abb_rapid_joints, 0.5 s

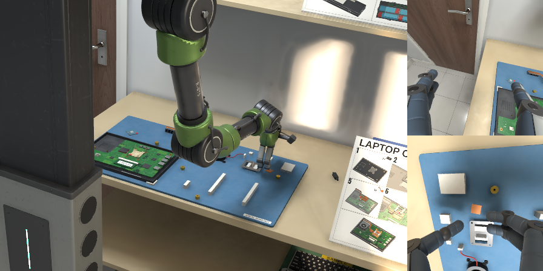R joints 12 10 79 17 -44 155, 614 -314 889, 13 -1 -99, -99 -8 -13, 35, tips 0 -27 129, 12 25 131, -12 25 131. L joints 41 -13 129 56 -96 58, 464 369 1102, 71 15 -68, 18 -98 -3, 126, tips 0 75 145, 12 -74 147, -12 -74 147. Torso joints 768. Base. Camera -997 -737 1854, 82 33 -47, 41 -91 7
T_ROB_R: MoveAbsJ [12.5,9.8,79.1,17.0,-43.6,154.8], vmax, fine, tool0;
T_ROB_R: g_MoveTo 34.9;
T_ROB_R: Set_thumb [0.0,-26.6,129.1];
T_ROB_R: Set_index [11.5,25.5,130.5];
T_ROB_R: Set_middle [-11.5,25.4,130.9];
T_ROB_L: MoveAbsJ [41.4,-12.5,129.4,56.3,-95.8,58.2], vmax, fine, tool0;
T_ROB_L: g_MoveTo 126.1;
T_ROB_L: Set_thumb [0.0,75.2,145.4];
T_ROB_L: Set_index [11.5,-74.1,146.5];
T_ROB_L: Set_middle [-11.5,-74.1,146.5];
Set_torso [768.1];
Set_base [0.0,0.0,0.0];

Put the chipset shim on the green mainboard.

T_ROB_R: MoveAbsJ [13.4,13.0,75.1,15.2,-46.3,157.7], vmax, fine, tool0;
T_ROB_R: g_MoveTo 34.8;
T_ROB_R: Set_thumb [0.0,-26.1,129.1];
T_ROB_R: Set_index [11.5,25.0,130.5];
T_ROB_R: Set_middle [-11.5,24.9,130.9];
T_ROB_L: MoveAbsJ [41.4,-12.5,129.5,56.2,-95.8,58.2], vmax, fine, tool0;
Set_base [-0.1,-0.1,0.0];
